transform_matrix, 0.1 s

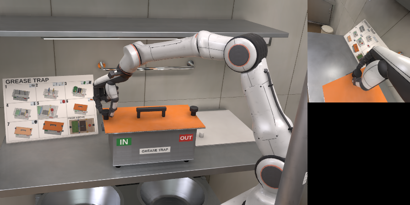R 718 234 223, 0 1 -100, 95 30 0, 19, tips 20 38 177, 22 94 178, 9 63 98, -14 59 88, -31 57 79. Base. Camera -352 786 761, 74 -55 -38, -58 -81 5
matrix: -0.303 0.953 0.000 0.718 0.953 0.303 0.006 0.234 0.006 0.002 -1.000 0.223; gripper: 0.019; thumb: 0.020 0.038 0.177; index: 0.022 0.094 0.178; middle: 0.009 0.063 0.098; ring: -0.014 0.059 0.088; little: -0.031 0.057 0.079
base: 0.000 0.000 0.000

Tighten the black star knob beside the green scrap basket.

matrix: -0.302 0.953 -0.002 0.718 0.953 0.302 0.004 0.235 0.005 0.000 -1.000 0.223; gripper: 0.024; thumb: 0.018 0.035 0.177; index: 0.025 0.097 0.178; middle: 0.009 0.063 0.097; ring: -0.014 0.059 0.087; little: -0.031 0.058 0.079
